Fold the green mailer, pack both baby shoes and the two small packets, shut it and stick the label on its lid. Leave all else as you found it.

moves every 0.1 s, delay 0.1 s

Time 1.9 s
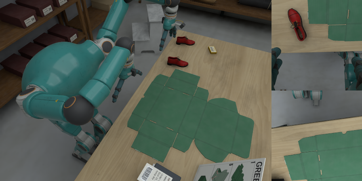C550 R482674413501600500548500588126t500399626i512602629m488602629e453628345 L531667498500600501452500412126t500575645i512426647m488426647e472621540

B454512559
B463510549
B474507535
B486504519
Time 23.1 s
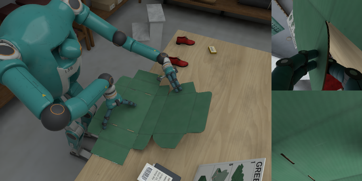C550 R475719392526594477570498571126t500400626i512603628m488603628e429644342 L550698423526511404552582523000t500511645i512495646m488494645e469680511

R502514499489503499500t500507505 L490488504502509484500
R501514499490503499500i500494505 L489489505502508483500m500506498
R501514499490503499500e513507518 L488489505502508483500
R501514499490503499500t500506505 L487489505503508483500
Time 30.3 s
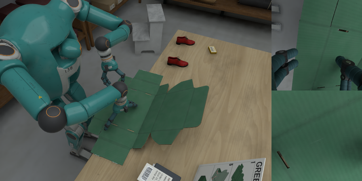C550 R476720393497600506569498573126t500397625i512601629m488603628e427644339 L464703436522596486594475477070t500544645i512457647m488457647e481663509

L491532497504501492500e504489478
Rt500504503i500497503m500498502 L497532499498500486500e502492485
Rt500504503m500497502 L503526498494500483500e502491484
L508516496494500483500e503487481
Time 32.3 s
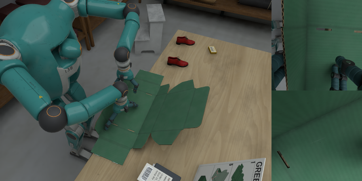C550 R477720393497600505569498572126t500397625i512602629m488603628e427644340 L483708430507600498593493463070t500544645i512457647m488457646e489636504

hold
Rt500506504 Lm500506501
L505502498t500504500i500500501m500502501
L513502495500500502500t500512500i500490500m500492501
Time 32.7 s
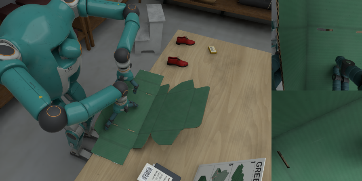C550 R477720393497600505569498572126t500398625i512602629m488603628e427644340 L484708430507600498593492463072t500545645i512456647m488456647e489636504

L520502492501501503500t500521500i500480500m500482501
Rt500505504 L518503493501501503500t500525500i500470498m500472499
Rm500492505 L512504496502500504500t500519500i500472497m500474498
L504508500503500507500i500480495m500481496
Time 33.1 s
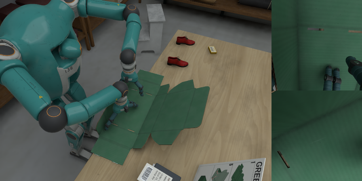C550 R477720393497600505569498572126t500398625i512602629m488603628e427644340 L489708428502600499593498463126t500571646i512424645m488424646e489637502

L498511502505500511500t500504500i500491497
Rm500492505 L494512503506500513500i500498500m500501501
L494511503506500512500i500502502m500505503
Ri500497502 L497511502503500507500m500507504
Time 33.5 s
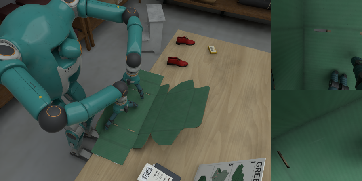C550 R477720393497600505569498572126t500398625i512602629m488603628e427644340 L486711430485599506592516463126t500575646i512413641m488414642e488640498

L500512501501500503500i500506503m500510504
L502513500i500508504m500510504
Rt500506505i500498502m500492505 L503513500i500509504m500510504
L503513500i500513504m500509503
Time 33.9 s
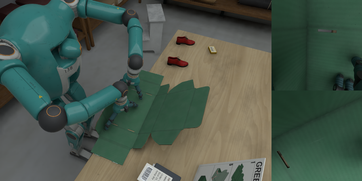C550 R477720393497600505569498572126t500398625i512602629m488602628e427644340 L485712430484598507591518463126t500575646i512417643m488421645e488641498

Lt500500499i500513504m500509503
Li500511503m500509503
Li500507503
R498514497t500508507i500494504m500491506 Lm500507503
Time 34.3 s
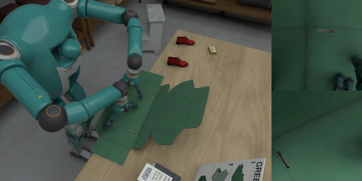C550 R477720393497600505569498572126t500397625i512602629m488603628e427644340 L485713430484599506592517463126t500575645i512427646m488426646e488641498

R498499495497498504500t500513511i500486508m500485509
R499483492498496503500i500487509m500486509
R502479485500492497500t500513510i500487508m500487508 L503511500
R506483479502488491500t500513509i500489508m500489508e483484482 Lt500501500m500506503
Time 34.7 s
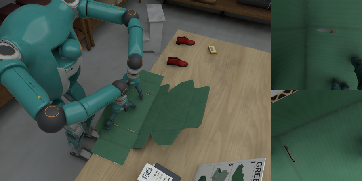C550 R477714390499600505565497576126t500410636i512590637m488590637e425640336 L485713430484599506591517463126t500574645i512426646m488426646e488641498

R506493476503487489500t500512508i500487509m500488508 Lt500502500
R506498476504487488500t500511507i500488507m500488507
R506499475505487488500t500510505i500486505m500487506 Lt500502500m500506503
R505500475505486488500t500509502i500485502m500488503 Lt500503499i500504502
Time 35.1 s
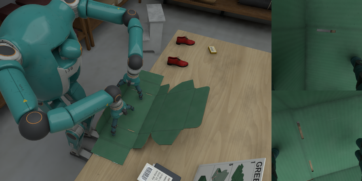C550 R480711380515598513546482587126t500423645i512575646m488576645e414637327 L485712430484598507591517463126t500574646i512428647m488426646e488641498

R506500476505486487500t500508501m500491502 Li500503502
R506502475505487487500t500505500i500488500m500487500
R506504474505487487500t500503500i500488500m500488500
R506505474506487487500t500507500i500488500m500489500
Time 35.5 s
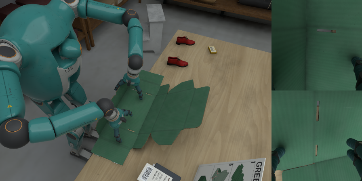C550 R482709370530592523523469592109t500433646i512559647m488560647e403636320 L485712430483598507591518463126t500575646i512426647m488426647e488641498

R506506474506486487500t500508500i500489500m500489500
R507506474506486487500t500508500i500495500m500495500
R508505474506486487500t500502500i500496500m500496500
R507503474506487487500t500493499m500499500
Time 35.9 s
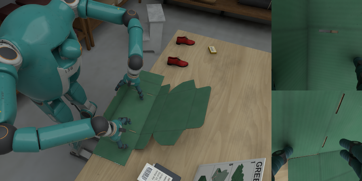C550 R486709360541583538497460592085t500449646i512550647m488552647e394639317 L486713429484598507591517464126t500578644i512427647m488427647e488641498

R506503475506487487500t500498500i500493500m500493500 Lt500498501
R508504475506487487500t500502500i500493500m500491500 Lt500497501i500503502
R515507478506488489500t500507500i500493500m500490500
R523508484504489490500t500510500 Lt500496502m500504502
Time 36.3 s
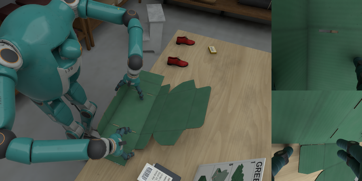C550 R490709350546571553472455585077t500449646i512543646m488544647e391648319 L486713429484599507592517464126t500578644i512425647m488428647e488641498

R528512499502493494500t500502499i500505500m500504500 Lt500496502i500505502
R528514513e528512514 Lt500495502m500503501
R520513525499499500500t500494499i500506500e519505510
R508510531498498500500t500491500e508502504 Lt500494502i500504501m500503501
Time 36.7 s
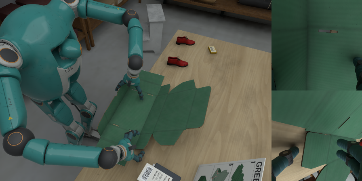C550 R501710353548568556464457583072t500457645i512547647m488547647e401653324 L486713429484599507592517463126t500577644i512427647m488428648e488641498

R491499528496494499500t500490501 Lm500502501
R478487522493491497500t500492501 Lm500501501
R477479518490490495500 Lt500494503m500501501
R483479520488488494500 Lt500494503i500502501m500502501
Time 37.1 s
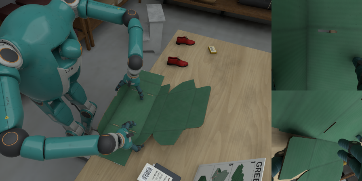C550 R494705362546571553453469583084t500447645i512548647m488547647e395648320 L486713429485599506592516463126t500577645i512428647m488425647e488641498

R490486524488488493500t500501500 Lt500493503m500503501
R496492527488489492500t500502500 Li500501501m500504501
R503500530487490491500t500503500 Li500501500
R510507531487491490500t500504500e516499505
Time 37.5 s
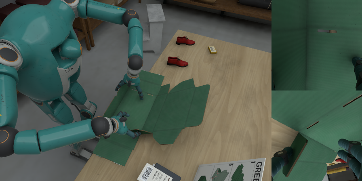C550 R491701373548574546437492578084t500447645i512548647m488547647e395643319 L486713429485599506592516463126t500576645i512426647m488427647e488641498

R514513527488492490500t500504500
R514513519491494492500t500504500 Lt500493502
R504496505498498498500t500504501 Li500501501m500502501
R491475492504502503500
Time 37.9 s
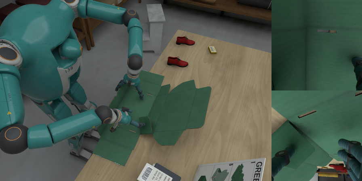C550 R495704381553574542431508572080t500451645i512548647m488547647e401644321 L486713429485599506592516463126t500576645i512426646m488426647e488641498

R479463489505502504500t500502500 Lm500502501
R469465493502499503500t500501500 Lt500493503
R460479497500495501500t500499500
R453495500499491501500
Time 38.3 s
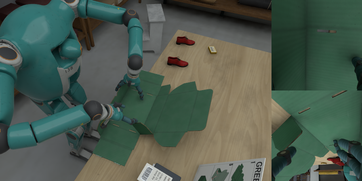C550 R482690378549575545430503572078t500452646i512548647m488547647e389634315 L486713429485599506592516463126t500576645i512425646m488426646e488641498

R450504502499489501500
R450506503499488501500 Li500504502
R450507503499488501500e467481498
R450507504498489501500
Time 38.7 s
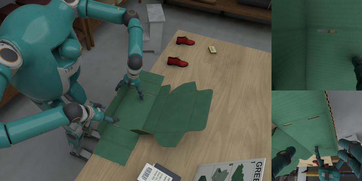C550 R459692378541576550419504559079t500451646i512548647m488547647e373627313 L486713429485599506592516463126t500576645i512425646m488426646e488641498

R450507504498489501500
R451509503499489501500 Li500505502
R457515503499490501500
R465523504499491501500 Lt500492503m500502501
